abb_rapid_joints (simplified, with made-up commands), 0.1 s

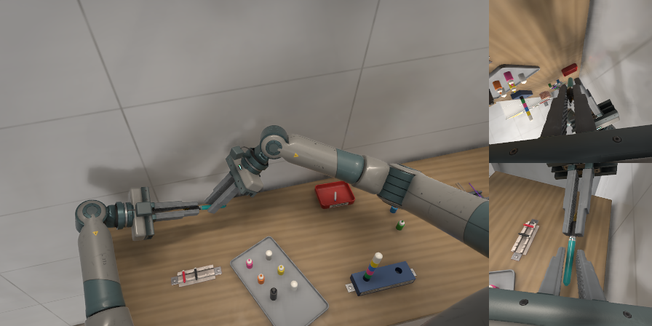R joints 53 13 -54 84 -107 68 -32, 658 123 128, 7 71 -70, 100 -9 0, 20. L joints 41 27 -19 67 -78 94 -100, 663 174 137, -8 -93 -36, 92 -21 32, 11. Torso joints 732. Base. Camera 108 246 928, 61 -26 -75, -43 -90 -4
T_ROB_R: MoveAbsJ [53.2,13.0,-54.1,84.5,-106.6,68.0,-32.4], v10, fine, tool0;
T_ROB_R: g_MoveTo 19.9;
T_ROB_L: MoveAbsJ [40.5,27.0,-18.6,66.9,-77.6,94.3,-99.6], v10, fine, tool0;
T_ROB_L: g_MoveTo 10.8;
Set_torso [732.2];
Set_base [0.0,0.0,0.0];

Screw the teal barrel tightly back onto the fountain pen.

T_ROB_R: MoveAbsJ [52.9,12.6,-54.3,83.7,-106.8,67.5,-33.0], v40, fine, tool0;
T_ROB_L: MoveAbsJ [41.2,28.2,-21.4,66.6,-75.5,92.7,-66.4], v150, fine, tool0;
T_ROB_L: g_MoveTo 0.0;
Set_base [-0.1,0.1,0.0];
